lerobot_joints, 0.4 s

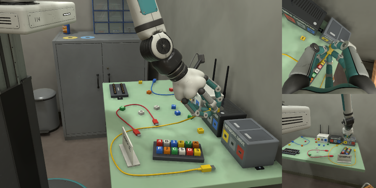R joints 13 56 102 -55 -26 134, 711 -54 146, 64 22 -74, 11 -97 -20, 12, tips 0 -13 145, 22 -8 147, 8 12 145, -8 12 145, -13 -5 145. Torso joints 861. Base. Camera 658 -753 472, -20 90 -39, 97 23 1
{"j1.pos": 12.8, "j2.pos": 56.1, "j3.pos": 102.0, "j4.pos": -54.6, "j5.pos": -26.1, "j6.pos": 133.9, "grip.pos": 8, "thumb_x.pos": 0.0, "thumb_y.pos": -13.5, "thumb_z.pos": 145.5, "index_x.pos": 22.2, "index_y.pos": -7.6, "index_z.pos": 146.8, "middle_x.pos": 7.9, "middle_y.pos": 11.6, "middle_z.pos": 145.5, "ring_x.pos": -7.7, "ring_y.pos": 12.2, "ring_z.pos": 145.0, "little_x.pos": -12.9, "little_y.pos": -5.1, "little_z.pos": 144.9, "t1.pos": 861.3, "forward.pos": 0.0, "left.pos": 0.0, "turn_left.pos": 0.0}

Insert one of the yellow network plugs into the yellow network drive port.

{"j1.pos": 13.5, "j2.pos": 68.8, "j3.pos": 92.0, "j4.pos": -57.4, "j5.pos": -30.1, "j6.pos": 132.4, "grip.pos": 0, "thumb_x.pos": 0.0, "thumb_y.pos": -2.8, "thumb_z.pos": 138.9, "index_x.pos": 3.2, "index_y.pos": -0.6, "index_z.pos": 135.8, "middle_x.pos": -1.8, "middle_y.pos": -2.2, "middle_z.pos": 135.6, "ring_x.pos": 1.0, "ring_y.pos": -1.6, "ring_z.pos": 135.4, "little_x.pos": 2.5, "little_y.pos": 0.8, "little_z.pos": 135.2, "t1.pos": 861.4, "forward.pos": 0.0, "left.pos": 0.0, "turn_left.pos": 0.0}
